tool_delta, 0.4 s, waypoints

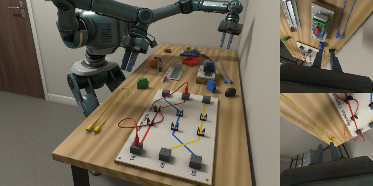R -49 320 854, -32 86 -40, 70 -7 -71, 23. L 445 313 1178, -26 85 -46, 95 15 -27, 23. Base. Camera 498, 0 45 89, 100 -1 0

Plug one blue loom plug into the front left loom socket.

R500500501500502500500 L500500500 B500513492
